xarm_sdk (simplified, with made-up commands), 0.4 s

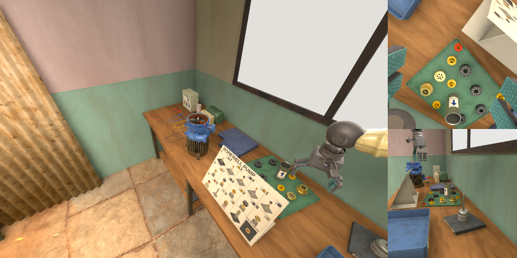R 566 -397 334, -1 0 -100, 50 87 -1, 112. Base. Head 8 37. Camera 137 12 860, 79 12 -60, 14 -99 0
arm.set_servo_cartesian([566.5, -396.7, 334.3, -179.5, -0.4, 150.3])
arm.set_gripper_position(850)
base.move(0.0, 0.0, 0.0)
head.move(8.3, 36.6)

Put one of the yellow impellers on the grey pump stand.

arm.set_servo_cartesian([565.0, -398.3, 333.8, -179.6, -0.3, 150.3])
base.move(2.8, 0.0, 2.9)
